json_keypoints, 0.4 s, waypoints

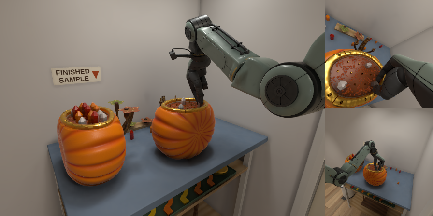R 639 -274 224, -33 -3 -94, 69 -69 -22, 6, tips 19 37 149, 22 70 150, 8 55 76, -13 52 68. Base. Camera 272 337 414, 64 -70 -31, -73 -68 2
{"arm": {"points": [678.1, -269.8, 337.2, 629.7, -264.7, 226.7, 647.7, -282.6, 221.1], "thumb": [19.3, 37.4, 148.6], "index": [21.6, 70.3, 149.8], "middle": [8.3, 54.6, 75.9], "ring": [-13.3, 51.9, 67.6]}, "base": [0.0, 0.0, 0.000]}

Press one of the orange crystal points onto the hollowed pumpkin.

{"arm": {"points": [665.5, -285.6, 373.9, 615.8, -279.3, 263.8, 636.2, -299.6, 257.4], "thumb": [19.2, 36.4, 148.8], "index": [20.6, 74.7, 149.8], "middle": [8.3, 52.6, 83.1], "ring": [-13.3, 49.9, 73.6]}, "base": [-0.4, 0.0, 0.000]}
